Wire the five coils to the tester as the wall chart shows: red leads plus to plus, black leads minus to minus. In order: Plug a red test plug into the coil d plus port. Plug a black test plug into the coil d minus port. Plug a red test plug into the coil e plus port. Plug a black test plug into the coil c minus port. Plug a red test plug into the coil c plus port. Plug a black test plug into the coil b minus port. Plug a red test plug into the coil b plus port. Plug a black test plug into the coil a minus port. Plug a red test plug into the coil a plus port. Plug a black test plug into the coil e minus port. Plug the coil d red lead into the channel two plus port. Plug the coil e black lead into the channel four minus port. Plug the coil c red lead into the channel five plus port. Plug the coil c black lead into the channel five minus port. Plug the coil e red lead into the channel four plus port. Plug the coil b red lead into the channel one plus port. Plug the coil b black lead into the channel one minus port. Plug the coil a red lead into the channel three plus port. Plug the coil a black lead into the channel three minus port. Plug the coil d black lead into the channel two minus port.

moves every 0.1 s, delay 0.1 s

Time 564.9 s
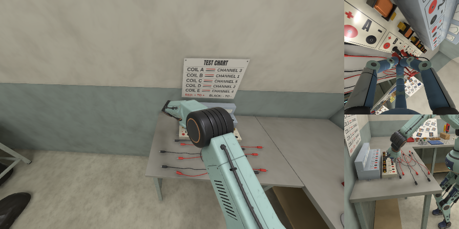C541 R539647382570571507571430507004t500484647i507500642m493500642e523562306

hold
hold
hold
hold
hold
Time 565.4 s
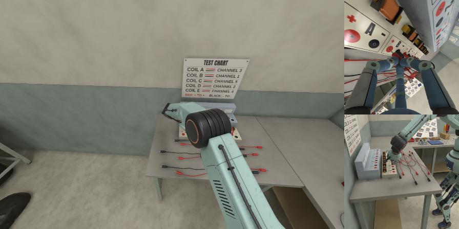C541 R539650382570571508571430508004t500484647i507500643m493500642e523564306

R500503500499500497500
R499505499499500493500
R499507500499500494500
R500508500
R500508500500500499500
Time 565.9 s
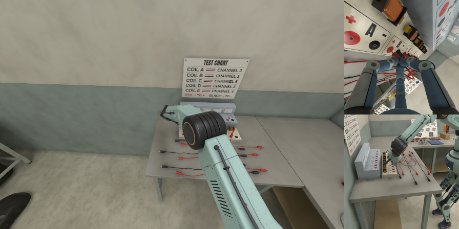C541 R539652382574567507566425509004t500484647i507500643m493500642e521568307

R500507500
R500505500
hold
hold
hold
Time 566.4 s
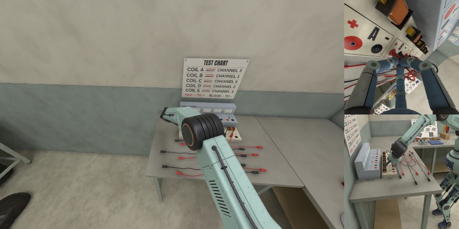C541 R539654382575566507565425508004t500484647i507501643m493500643e520570308

R499504499
R499507499
R499509500
R499511500
R499512499
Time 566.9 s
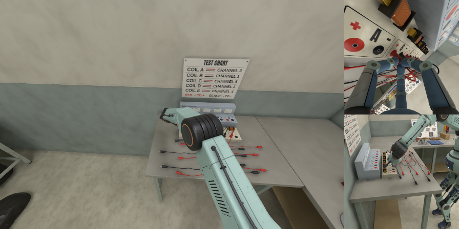C541 R539655382575566507565425508004t500485647i507503643m493502643e520571309

R499512499
R500511499
R500511499
hold
hold
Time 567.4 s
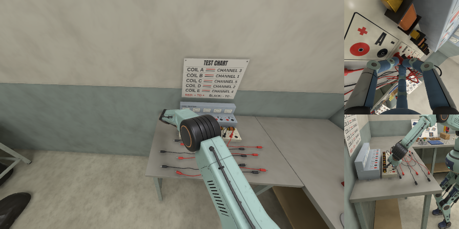C541 R538657382575565507565424508007t500485647i507507644m493507644e519572309

hold
R503505500i507500503m493501503
R505502500i509500504m491501504
R505499500i510501504m490501504
R504494501i507501503m493502503
R502494500i501501501m500501500
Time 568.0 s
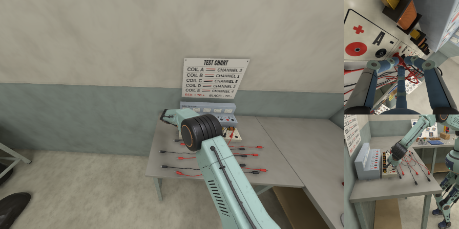C541 R539657382575566507565425509017t500484647i516508647m484507647e520571309

Ri498500499m503500499
R500499500i496500499
Rt500502499
hold
Rt500503499
R500499500
R496493500
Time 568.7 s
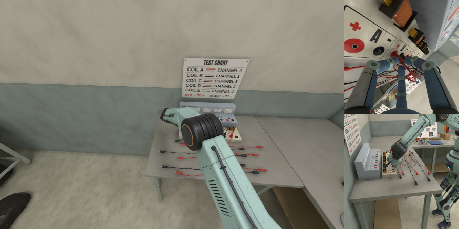C541 R539656382575566507565425509016t500484647i513508647m486508647e520570308

R492485499
R487479499
R485474499t500499500
R486467499
R486462497499501502500
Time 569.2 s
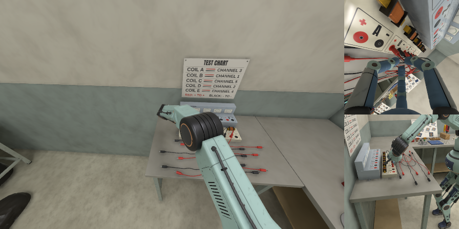C541 R535649381575566507565425509014t500486646i513508647m486508647e518567306

R484468492499502512500
R482477486499503523500
R483488482498503529500
R484497481498504531500
R484501481498504533500
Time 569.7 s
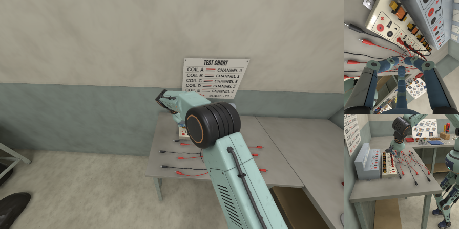C541 R526633377558581504581442507015t500485646i513508647m486508647e523551299

R484503481498504533500
R484505480498504533500
R483509480498504533500
R482513479499504534500
R482517478500504534500
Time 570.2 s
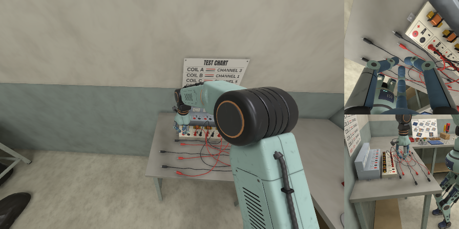C541 R513636365498600499600502502015t500485646i513508647m486508647e536537290

R482521477500504533500
R481526477500504532500
R481531480501504529500
R482534483501504525500
R485534490500503515500
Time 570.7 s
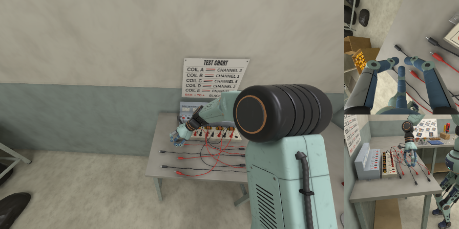C541 R501648353443582502582557497015t500485646i513508647m486508647e544536290

R488532496500501506500
R490526498500500502500
R493519499
R497511499
R499504500
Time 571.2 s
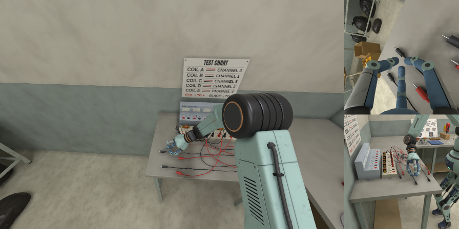C541 R494661351432573504573568496015t500485646i513508647m486508647e543545299

hold
hold
hold
R495504500500501500500
R490509501
R488511501500501500500
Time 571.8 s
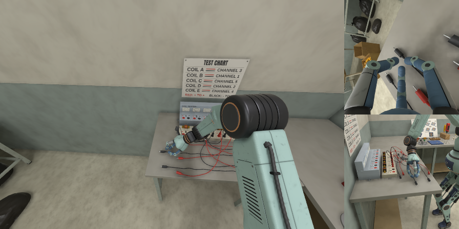C541 R493663351432573504573568495015t500485646i513508647m486508647e542546299

R488510501
R491509500
R493508500
R496504500
R498502500
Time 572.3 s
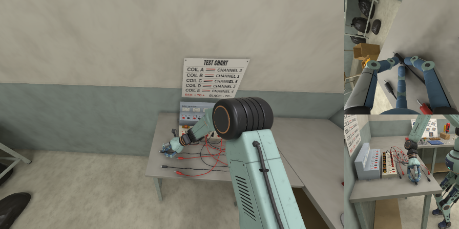C541 R487669352432573505573568494014t500485646i513507647m487507647e539550302

Ri501501500
hold
hold
Ri488494495m511495496
Ri484491490m516491490
hold
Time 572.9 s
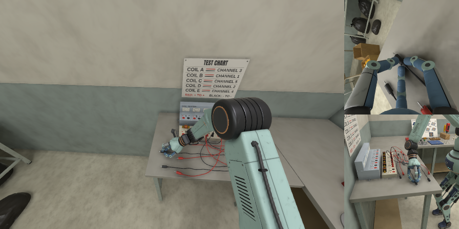C541 R487669352432573505573568494011t500485646i511506645m489506646e538550302

Ri489496492m512496492
Ri489499494m512499494
hold
Ri488500494m511499494
hold
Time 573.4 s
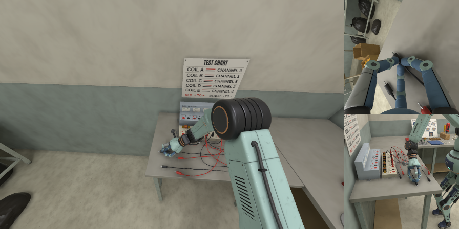C541 R487669352432573505573568495007t500484647i509502643m491502644e539551302

Ri489500494
hold
hold
Ri484493489m516493489
hold
Ri484494489
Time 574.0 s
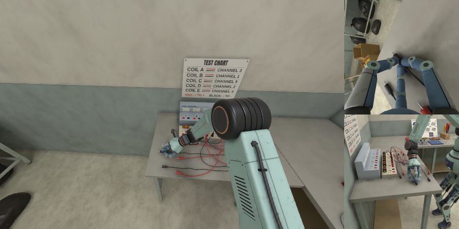C541 R487669352432573505573568495006t500484646i509502643m491502644e539551302

Ri484496490m516495490
Ri486499492m515498492
hold
hold
hold
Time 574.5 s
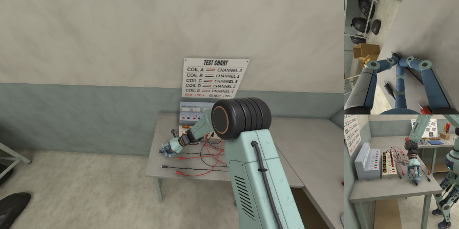C541 R487669352432573505573568495004t500484647i507499641m493500642e539551302

hold
R500491500
R500480500
R500468500
R502460501500500498500
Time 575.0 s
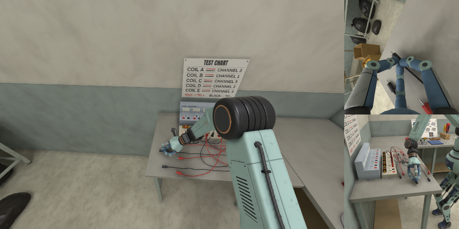C541 R487665352432573505573568495004t500484647i507499642m493500643e539548300

R507455505500499492500
R512456509499498486500
R519465514499497478500
R524477517499496471500
R526483519500496468500
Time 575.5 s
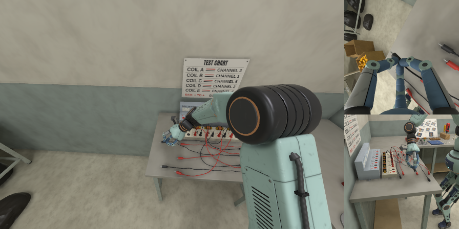C541 R493644355448585503585552496004t500484647i507499642m493500643e539535288

R527484520500496467500
R527486520500497467500
R527488521500497467500
R525493523501496467500
R524497524501496467500
